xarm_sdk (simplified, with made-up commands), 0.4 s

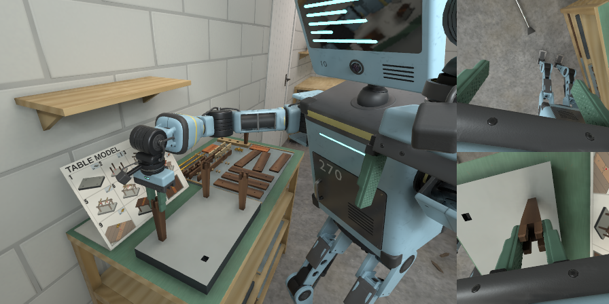R 621 -186 175, 0 0 -100, 63 -78 0, 26. L 400 318 440, 0 0 -100, 0 -100 0, 110. Base. Camera 662 416 621, -37 -83 -43, -92 40 1
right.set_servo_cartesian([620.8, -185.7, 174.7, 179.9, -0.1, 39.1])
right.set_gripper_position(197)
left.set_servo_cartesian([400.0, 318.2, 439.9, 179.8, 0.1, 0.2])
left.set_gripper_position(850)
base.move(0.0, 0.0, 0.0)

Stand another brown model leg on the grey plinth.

right.set_servo_cartesian([620.8, -185.7, 173.6, 179.9, -0.1, 39.1])
right.set_gripper_position(391)
left.set_servo_cartesian([400.3, 318.1, 439.7, 179.8, 0.1, 0.2])
